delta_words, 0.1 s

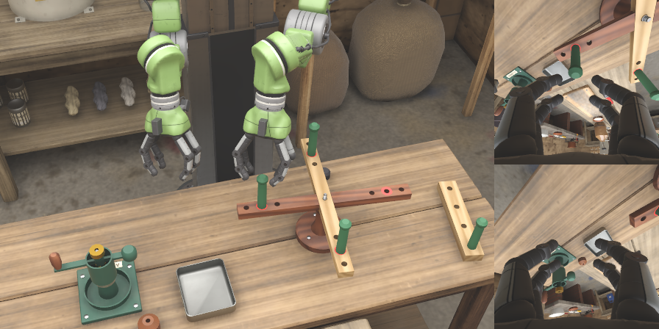R -167 1002 949, 3 94 -34, 92 -16 -35, 55, tips 19 -35 146, 18 36 147, -18 35 146, -18 -35 147. L 30 956 892, -9 93 -36, 95 -2 -30, 44, tips 18 30 147, 18 -30 146, -18 -30 147, -18 30 147. Base. Camera 2003, 0 72 69, 100 0 0

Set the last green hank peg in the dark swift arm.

R right 0 close 1t500500500i500500500m500501500r500499500 L right 24 up 18 near 2 tipaway 1 ccw 2 open 1t500500500i500499500m500500500r500500500 B500500500
